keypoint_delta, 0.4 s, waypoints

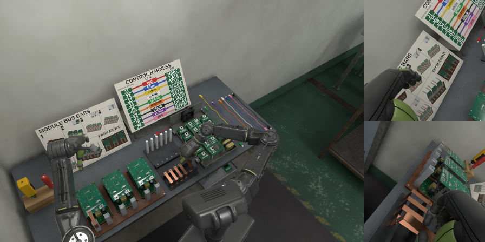R 87 1229 719, -8 100 -4, -81 -9 -57, 2, tips 18 34 106, 18 58 108, 7 44 65, -10 41 58, -22 41 53. L -358 958 582, 1 100 0, 8 0 -100, 96, tips 15 22 118, 21 -115 119, 4 -115 120, -13 -116 116, -28 -113 96. Base. Camera 1339, 4 78 63, 100 -5 0

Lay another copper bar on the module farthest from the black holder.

R425486447496499497504500503t499502499i500496498m500500500r500500500l500500500 L499500499t500500500m500500501r500500500l500501501 B500501500
